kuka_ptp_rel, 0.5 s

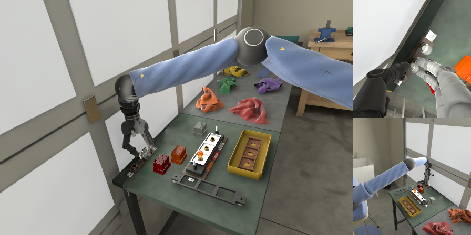R joints 114 -1 -132 56 -67 42 -69, 981 18 848, -1 0 -100, -81 -59 1, 14, tips 0 -18 176, 15 16 177, -15 20 178. Torso joints 474. Base. Camera 373 521 1465, 52 -68 -51, -82 -57 -9

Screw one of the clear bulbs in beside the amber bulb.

PTP_REL {A1 0.79, A2 -0.13, A3 -0.11, A4 -0.21, A5 -0.60, A6 0.82, A7 -0.47}
GRIP(0.0)
SET_middle({middle_x 0.0, middle_y -1.3, middle_z -0.8})
